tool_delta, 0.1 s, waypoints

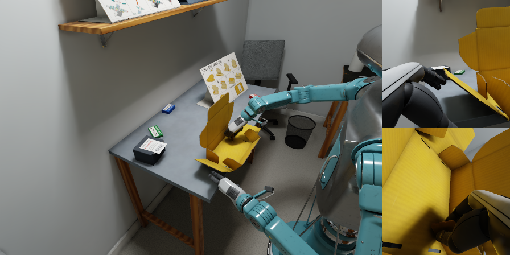R 184 711 858, -13 95 29, -89 1 -45, 0, tips 15 41 122, 17 53 123, 1 51 124. L 102 679 533, -5 65 76, 83 45 -33, 96, tips 15 12 123, 21 -105 124, 4 -106 125. Base. Camera 734, -3 60 80, 100 5 0

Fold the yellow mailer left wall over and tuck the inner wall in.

R499498502501500501500t504527486i502484492m503488493 L516490505500501500499t500499500i500499500m500500500 B500500500
